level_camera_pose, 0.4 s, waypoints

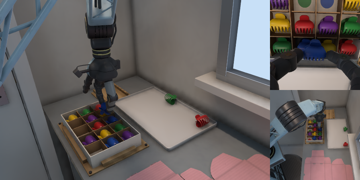R -142 423 743, -7 100 -3, -52 -1 85, 43, tips 0 -35 176, 30 120 161, 0 32 178, -30 118 163. Base. Camera 527, -4 46 89, 100 8 0
R464606436493600497448499585043t500500500i500500500m500500500r500500500 B500500500

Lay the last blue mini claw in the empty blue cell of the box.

R441607428488599499445494583040i500500499m500498500r500504496
